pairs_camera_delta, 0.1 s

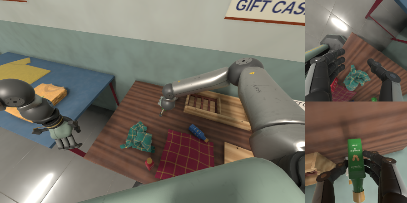R 102 13 814, 9 2 100, -91 -40 9, 31, tips 0 -25 144, 23 24 146, 0 24 146, -23 24 146. L -369 174 531, 0 65 76, -20 -75 63, 56, tips 0 38 145, 23 -36 146, 0 -36 146, -23 -36 146. Base. Head -12 50. Camera 1534, 0 -64 -77

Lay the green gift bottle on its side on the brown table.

R: position x=+2 y=+0 z=-6 rotation rx=-5.9 ry=-3.3 rz=+12.0 grip=-15 thumb thumb_x=+0 thumb_y=+18 thumb_z=-6 index index_x=+0 index_y=-11 index_z=-3 middle middle_x=+0 middle_y=-10 middle_z=-3 ring ring_x=+0 ring_y=-10 ring_z=-3 | L: position x=+0 y=+0 z=+0 grip=-1 thumb thumb_x=+0 thumb_y=+0 thumb_z=+0 index index_x=+0 index_y=+0 index_z=+0 middle middle_x=+0 middle_y=+0 middle_z=+0 ring ring_x=+0 ring_y=+0 ring_z=+0 | base forward=+0 left=+0 turn_left=+0.0
